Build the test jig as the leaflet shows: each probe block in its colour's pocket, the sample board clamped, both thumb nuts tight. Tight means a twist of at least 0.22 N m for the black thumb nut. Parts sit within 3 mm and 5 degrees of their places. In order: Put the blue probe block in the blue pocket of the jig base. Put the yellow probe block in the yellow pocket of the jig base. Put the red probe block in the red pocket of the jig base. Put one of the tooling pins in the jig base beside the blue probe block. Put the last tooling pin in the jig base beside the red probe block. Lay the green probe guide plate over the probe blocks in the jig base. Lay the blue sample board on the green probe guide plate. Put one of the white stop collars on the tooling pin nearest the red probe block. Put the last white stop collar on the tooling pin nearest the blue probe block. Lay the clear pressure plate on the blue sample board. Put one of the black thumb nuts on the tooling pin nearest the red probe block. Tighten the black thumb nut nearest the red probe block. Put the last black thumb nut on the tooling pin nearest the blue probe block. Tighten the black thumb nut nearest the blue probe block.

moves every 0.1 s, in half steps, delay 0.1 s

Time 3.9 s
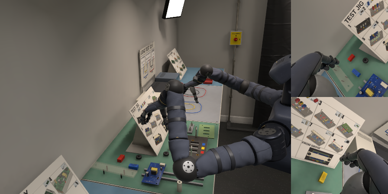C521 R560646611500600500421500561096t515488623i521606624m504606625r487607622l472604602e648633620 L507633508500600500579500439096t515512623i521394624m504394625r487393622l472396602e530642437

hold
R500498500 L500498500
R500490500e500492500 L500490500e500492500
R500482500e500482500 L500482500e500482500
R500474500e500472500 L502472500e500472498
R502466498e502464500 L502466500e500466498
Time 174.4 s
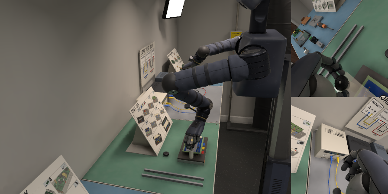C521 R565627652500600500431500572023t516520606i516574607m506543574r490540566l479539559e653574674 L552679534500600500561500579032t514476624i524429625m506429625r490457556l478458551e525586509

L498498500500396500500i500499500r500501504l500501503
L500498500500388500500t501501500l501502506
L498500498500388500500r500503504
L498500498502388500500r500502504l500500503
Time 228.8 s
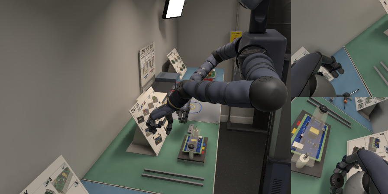C521 R556674597499600500454500411024t515527624i524565625m506566625r490542556l478542551e616592669 L510627481500600500595500469040t515481624i524426625m506425625r490460566l479461560e578562407

R559476436500442498500
R549494446500454498500
R528518469498470500500
R510534490498484500500
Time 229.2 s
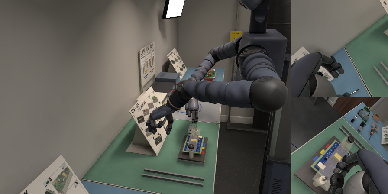C521 R566670585500600501488501401024t515527624i524565626m506566625r490542556l478542551e612592667 L510627481500600500595500469040t515481624i524426625m506425625r490460566l479461560e578562407

R502526498
hold
hold
hold
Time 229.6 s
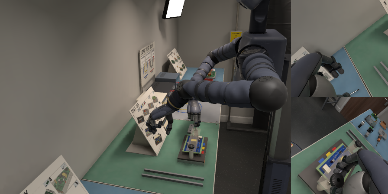C521 R568674584500600500495500400024t515527624i524565626m506566625r490542556l478542551e610595666 L510627481500600500595500469040t515481624i524426625m506425625r490460566l479461560e578562407

R500502500
R502506502498500500500
hold
hold
hold
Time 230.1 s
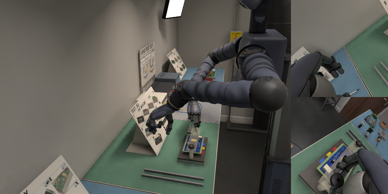C521 R568675584500600499495499400024t515527624i524565626m506566625r490542556l478542551e611595666 L510627481500600500595500469040t515481624i524426625m506425625r490460566l479461560e578562407

hold
R500502500
R500504500500500498500
R500508500
R500510502
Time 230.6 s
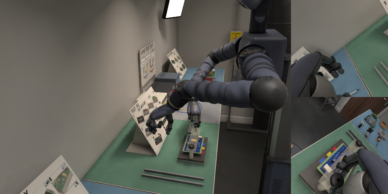C521 R568676584500600499495499400024t515527624i524565626m506566625r490542556l478542551e611596665 L510627481500600500595500469040t515481624i524426625m506425625r490460566l479461560e578562407

hold
hold
hold
R500506500
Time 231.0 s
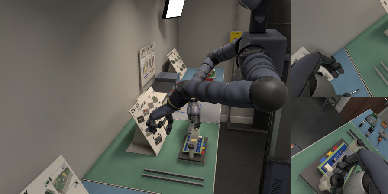C521 R568677584501600499495499400024t515527624i524566626m506566625r490542556l478542551e610596665 L510627481500600500595500469040t515481624i524426625m506425625r490460566l479461560e578562407

R500510500
R500512500
R500510500
R502506500
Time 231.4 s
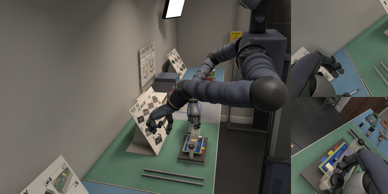C521 R568679584501600499495499400024t515527624i524566626m506566625r490542556l478542551e610597664 L510627481500600500595500469040t515481624i524426625m506425625r490460566l479461560e578562407

hold
hold
R502502502502532500500
R502502500500566500500
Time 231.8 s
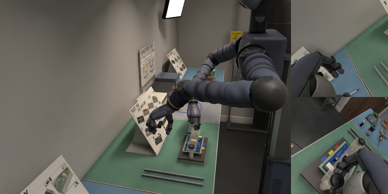C521 R568679584501600499493499400024t515527624i524566626m506566625r490542556l478542551e610597665 L510627481500600500595500469040t515481624i524426625m506425625r490460566l479461560e578562407

R502500500500578500500e577532504
R502502500500578500500
R502502498500578500500
R502502498500586500500
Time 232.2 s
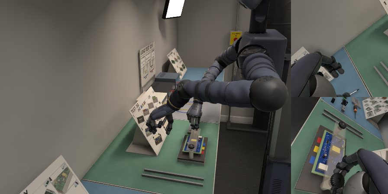C521 R568679584501600499441500419023t514527624i524565626m506566625r490542556l478542551e624603665 L510627481500600500595500469040t515481624i524426625m506425625r490460566l479461560e578562407

R500502498502596500500
R500500498502606502500
R500500498502612502500t504514496m500493498r500501500
R500500498502616502500e546596387
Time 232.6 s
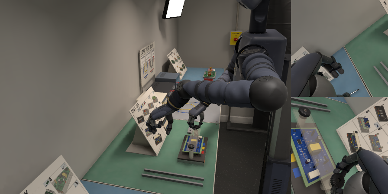C521 R568679584500600499402500478023t514527624i524565625m506566625r490542556l478542551e640618655 L510627481500600500595500469040t515481624i524426625m506425625r490460566l479461560e578562407

R498500498500618500500
R498500498500618500500
R498500498502616500500e499570347
R498500498502616498500
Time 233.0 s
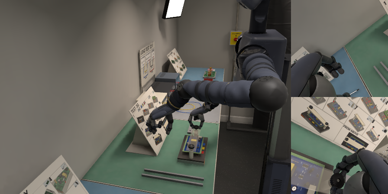C521 R568679584499600499419500559024t514527624i524565625m506566625r490543556l478542551e648637629 L510627481500600500595500469040t515481624i524426625m506425625r490460566l479461560e578562407

R498500498500616498500e467538351
R498500498500602498500t504515497i498492498
R498498498502580500500e475508385
R499500496502550500500e490500415
